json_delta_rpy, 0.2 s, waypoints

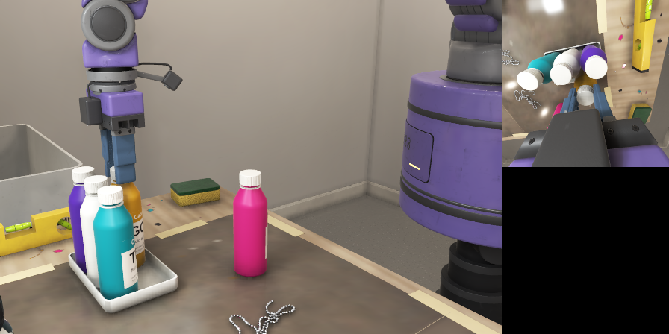R 671 189 160, 0 1 -100, 59 -81 0, 31. Base. Camera 481 883 385, -1 -95 -30, -100 1 0

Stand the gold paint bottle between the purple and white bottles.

{"arm": {"position": {"x": 0.0, "y": 0.0, "z": -0.5}, "rotation": {"roll": -0.2, "pitch": -0.2, "yaw": 0.0}, "grip": 0.44}, "base": {"forward": -0.4, "left": 0.0, "turn_left": 0.0}}
